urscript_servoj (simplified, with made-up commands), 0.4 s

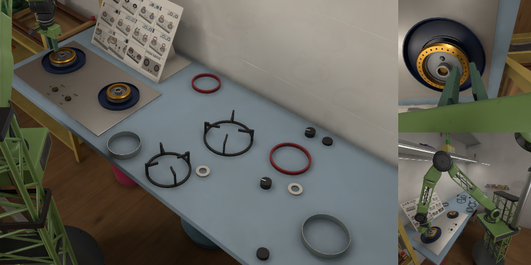R joints 3 41 116 0 23 32, 768 -33 919, 0 0 -100, 57 82 0, 21. Torso joints 698. Base. Camera -1004 -618 2077, 72 -4 -70, -5 -100 0
servoj([0.0467, 0.7178, 2.0296, 0.0036, 0.3950, 0.5536])
rq_move(203)
set_torso([0.698])
set_base([0.000, 0.000, 0.0000])

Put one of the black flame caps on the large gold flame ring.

servoj([0.1062, 0.6588, 2.0533, 0.0008, 0.4290, 0.2149])
rq_move(125)
set_base([0.000, 0.000, -0.0001])
